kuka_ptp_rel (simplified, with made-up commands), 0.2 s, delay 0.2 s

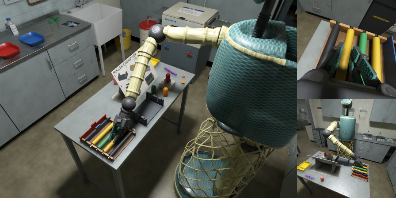R joints 88 -1 54 90 48 13 47, 631 367 53, 11 69 -72, 99 -16 0, 24. Torso joints 847. Base. Camera 134 951 1105, 30 -65 -70, -91 -42 0

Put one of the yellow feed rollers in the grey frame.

PTP_REL {A1 1.55, A2 0.05, A3 0.08, A4 1.07, A5 0.97, A6 0.11, A7 0.28}
GRIP(0.0)
